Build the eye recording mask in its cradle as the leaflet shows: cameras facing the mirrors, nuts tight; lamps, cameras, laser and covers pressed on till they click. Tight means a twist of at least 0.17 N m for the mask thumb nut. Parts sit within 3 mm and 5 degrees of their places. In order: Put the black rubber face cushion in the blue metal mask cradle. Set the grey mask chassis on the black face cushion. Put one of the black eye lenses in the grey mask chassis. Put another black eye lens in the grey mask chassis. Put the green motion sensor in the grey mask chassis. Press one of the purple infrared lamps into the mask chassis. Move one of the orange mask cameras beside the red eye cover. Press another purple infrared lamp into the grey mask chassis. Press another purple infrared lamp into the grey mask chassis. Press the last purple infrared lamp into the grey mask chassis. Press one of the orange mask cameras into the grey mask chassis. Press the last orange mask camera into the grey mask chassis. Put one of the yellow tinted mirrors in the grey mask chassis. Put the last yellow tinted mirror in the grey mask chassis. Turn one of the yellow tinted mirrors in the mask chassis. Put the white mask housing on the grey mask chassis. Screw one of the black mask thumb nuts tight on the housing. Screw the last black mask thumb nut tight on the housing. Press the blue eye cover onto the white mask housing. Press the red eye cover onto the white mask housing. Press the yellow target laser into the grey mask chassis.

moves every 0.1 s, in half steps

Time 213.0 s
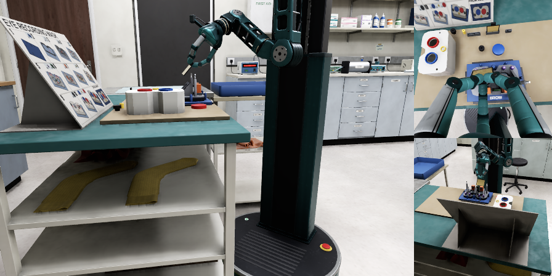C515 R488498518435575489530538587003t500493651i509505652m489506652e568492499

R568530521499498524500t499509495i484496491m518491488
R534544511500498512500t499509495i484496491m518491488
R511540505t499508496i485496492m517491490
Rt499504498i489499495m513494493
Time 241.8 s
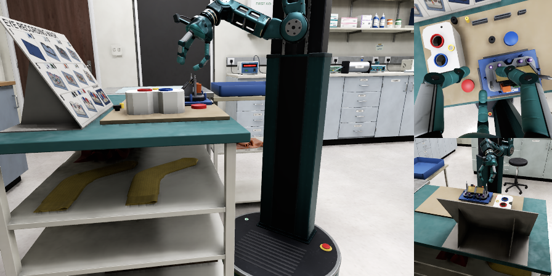C515 R480498500460591495551526582063t500460653i534520653m466520653e572472502

R434502378495522466500t500481500i517510500m483510500
R432510377495524464500t500481500i517510500m483510500
R435528384497524464500t500482500i517510500m483510500
R442550395501524465500t500482500i517510500m483510500
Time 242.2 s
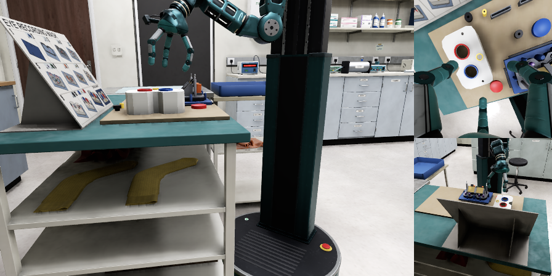C515 R467500476484599498569513571109t500436653i554531653m446531653e548471501

R458560417502520471500t500481500i516509500m484509500
R472552445501514480500t500487500i514508499m486508499
R486534474500508488500t500491500
R495514493t500495500i504502500
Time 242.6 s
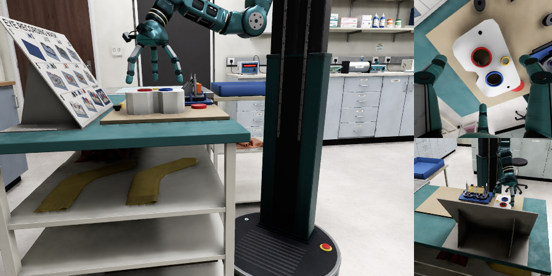C515 R460511463500600501577500563148t500418653i572542652m428542652e535467494

R500504500t500498499
hold
hold
hold
